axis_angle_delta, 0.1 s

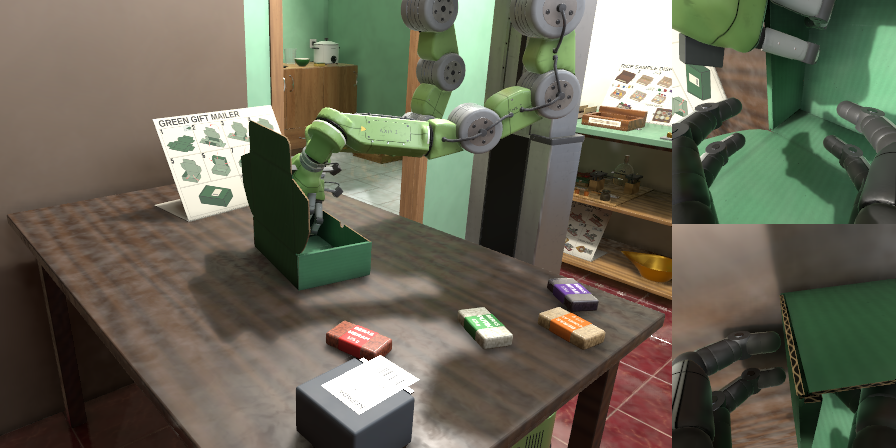R 469 -161 16, 29 8 -95, 4 99 10, 14, tips 18 -10 127, 18 21 133, -18 23 134, -18 -7 130. L 530 -97 124, 16 -60 -79, -1 80 -61, 83, tips 18 54 145, 18 -45 145, -18 -45 145, -18 47 145. Base. Camera 1003 1071 544, -43 -83 -35, -89 45 2

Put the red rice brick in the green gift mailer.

right position: 0.5 0.2 3.0; rotation: -0.52 0.77 0.38 3.4; gripper: 4.2; thumb: 0.0 -1.9 0.5; index: 0.0 1.4 0.1; middle: 0.0 1.2 0.0; ring: 0.0 -2.3 0.1
left position: -1.7 6.3 0.4; rotation: 0.98 0.16 -0.09 12.0; gripper: 10.7; thumb: 0.0 1.0 0.2; index: 0.0 -1.9 0.2; middle: 0.0 -1.9 0.2; ring: 0.0 1.7 0.2
base: 0.0 0.0 0.0
